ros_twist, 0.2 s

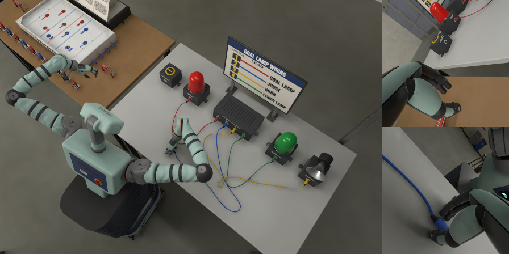R 350 -258 12, 0 5 -100, -97 23 1, 28, tips 13 19 104, 18 60 105, 4 60 106. L 463 370 148, 9 -5 -99, -68 73 -10, 28, tips 13 -19 105, 18 -60 105, 3 -60 106. Base. Camera -34 -657 1526, 34 23 -91, 52 -86 -3

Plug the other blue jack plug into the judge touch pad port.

right_twist: {linear: {x: 0.000, y: 0.000, z: 0.000}, angular: {x: 0.00, y: 0.00, z: 0.00}}
right_gripper: {position: 0.028}
right_thumb: {thumb_x: 0.000, thumb_y: 0.000, thumb_z: 0.000}
right_index: {index_x: 0.000, index_y: 0.000, index_z: 0.000}
right_middle: {middle_x: -0.002, middle_y: -0.007, middle_z: 0.000}
left_twist: {linear: {x: -0.001, y: 0.002, z: 0.000}, angular: {x: 0.00, y: 0.00, z: 0.00}}
left_gripper: {position: 0.028}
left_thumb: {thumb_x: 0.000, thumb_y: 0.000, thumb_z: 0.000}
left_index: {index_x: 0.000, index_y: 0.000, index_z: 0.000}
left_middle: {middle_x: 0.000, middle_y: 0.000, middle_z: 0.000}
cmd_vel: {linear: {x: 0.000, y: 0.000}, angular: {z: 0.00}}
